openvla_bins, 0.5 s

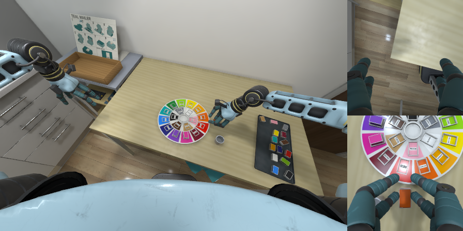R 207 21 599, -41 42 81, 19 -83 52, 18, tips 19 -17 131, 19 17 131, -19 17 131, -19 -18 131. L -423 -72 531, 0 53 85, 100 4 -3, 112, tips 19 66 131, 19 -66 131, -19 -66 131, -19 66 131. Base. Camera 610, 0 -52 -85

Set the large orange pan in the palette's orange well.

92 112 164 128 107 93 40 128 128 128 128 128 128 128 128 128 128 129 128 127 128 128 128 128 128 255 128 128 128 128 128 128 128 128 128 128 128 128 128 128 128
